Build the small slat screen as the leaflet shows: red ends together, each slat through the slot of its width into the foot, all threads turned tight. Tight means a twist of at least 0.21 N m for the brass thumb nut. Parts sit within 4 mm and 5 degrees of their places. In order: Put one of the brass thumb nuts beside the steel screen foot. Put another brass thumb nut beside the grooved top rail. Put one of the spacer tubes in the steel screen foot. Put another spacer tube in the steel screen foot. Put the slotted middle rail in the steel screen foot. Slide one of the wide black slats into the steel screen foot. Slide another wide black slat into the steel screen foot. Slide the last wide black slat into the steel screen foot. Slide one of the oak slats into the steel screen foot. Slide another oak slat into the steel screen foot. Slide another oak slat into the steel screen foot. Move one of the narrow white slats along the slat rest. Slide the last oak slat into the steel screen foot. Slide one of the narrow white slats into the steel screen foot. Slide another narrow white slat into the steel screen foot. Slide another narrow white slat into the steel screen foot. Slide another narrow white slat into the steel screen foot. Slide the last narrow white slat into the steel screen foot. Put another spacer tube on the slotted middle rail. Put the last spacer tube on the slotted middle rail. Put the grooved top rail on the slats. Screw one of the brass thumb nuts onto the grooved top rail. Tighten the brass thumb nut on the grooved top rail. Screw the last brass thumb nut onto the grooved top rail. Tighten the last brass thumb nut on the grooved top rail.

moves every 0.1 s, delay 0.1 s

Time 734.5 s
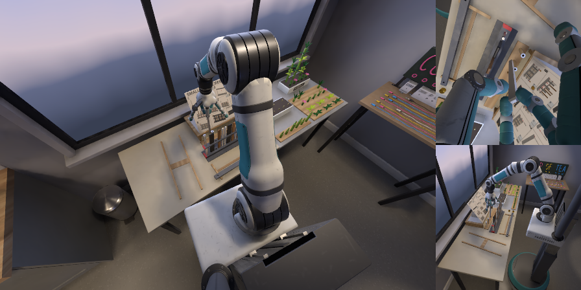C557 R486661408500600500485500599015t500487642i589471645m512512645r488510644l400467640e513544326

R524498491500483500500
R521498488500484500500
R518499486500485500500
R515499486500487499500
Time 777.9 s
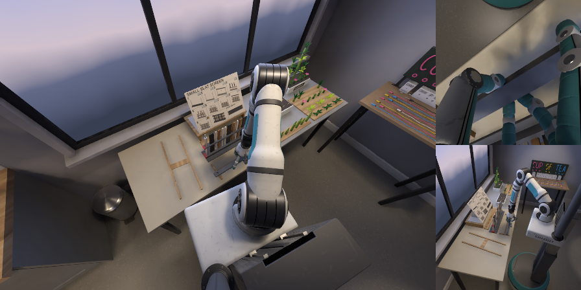C557 R539737383500600500444500583025t500479646i592470644m511517646r489517646l411471645e537576357

R493456512499500500500m495483491r505484491
R492453517
R492453521
R493454524
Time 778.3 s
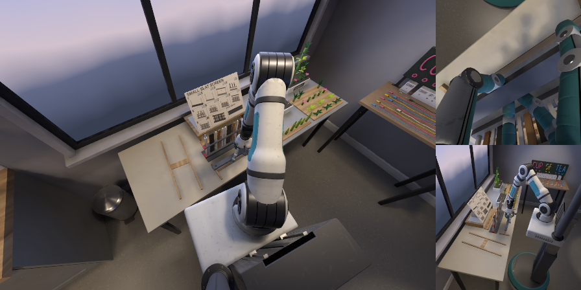C557 R537722387500600499444500583025t500479646i591470645m511517646r489517646l411471645e534563349

R492455525
R492456526m496483491r504484491
R492458527
R491460527
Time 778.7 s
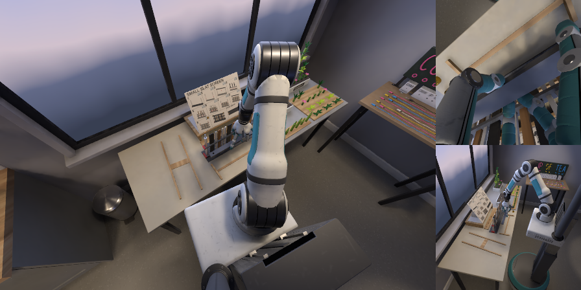C557 R533700400500600499444501583025t500479646i591470645m511517646r489517645l411471645e531554341

R490466526
R488475526500501501500m496483491r503484492
R487484526
R485492526500500500500
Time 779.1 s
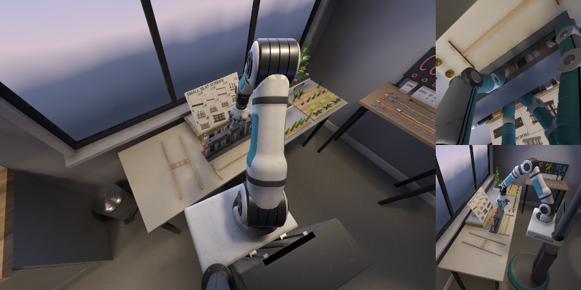C557 R528686412499600499445500583025t500478647i591470645m512516646r489517645l411471645e529552339

R486498522
R489500517500500500500
R493499509
R498498503
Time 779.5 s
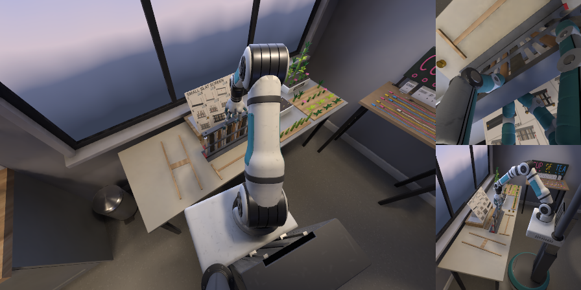C557 R522685422500600498445501583025t500478647i591470645m512516646r488516645l411471645e527557344

Rm497483492r502484493
hold
hold
hold
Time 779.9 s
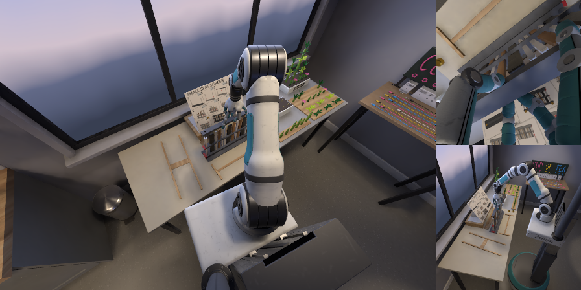C557 R521685423499600498445501583025t500478647i591470645m512516646r488516646l411471645e526558344

hold
R500498498
hold
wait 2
R500500499
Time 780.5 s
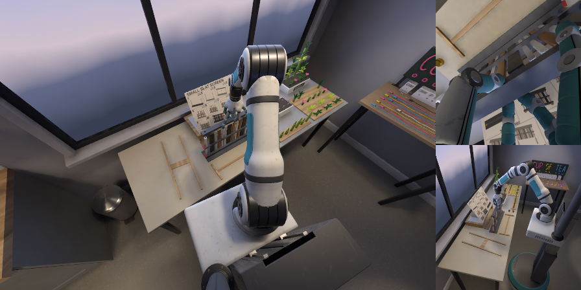C557 R521685423499600499445501583025t500478647i591470645m512516646r488516646l411471645e526558344

R500502499m498483492r501483492
R499503500500500499500
R499504500
R500505499
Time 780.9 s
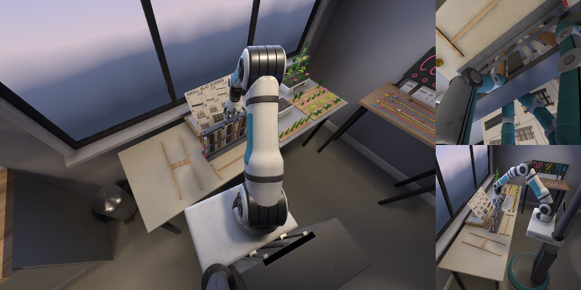C557 R521686423500600498445501583026t500478647i591470645m512516646r488516646l411471645e526559345

R501505499
R501503499
R500502499
hold
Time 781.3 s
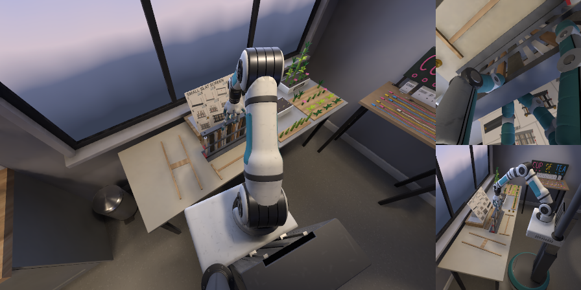C557 R521689423500600498445501583026t500478647i591470645m512516646r488516646l411471645e526560346

Rt500523486m499483492r501484492
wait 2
R501497498
R501496498
R501496498500501499500
